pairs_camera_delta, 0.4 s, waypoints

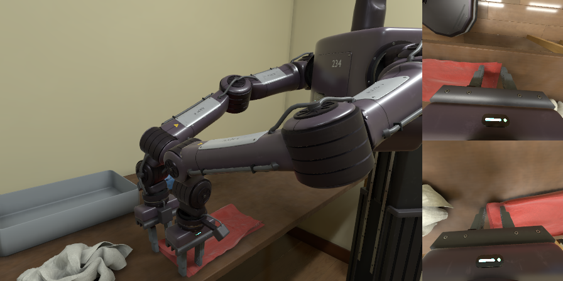R -132 277 743, 8 97 22, 74 -20 65, 33. L -49 299 662, -4 94 34, -73 20 -65, 38. Base. Camera 1271, 2 -97 -25

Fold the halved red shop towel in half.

R: position x=+1 y=+4 z=+1 | L: position x=+0 y=+3 z=+1 rotation rx=+0.0 ry=-0.1 rz=+0.1 | base forward=+0 left=+0 turn_left=+0.0
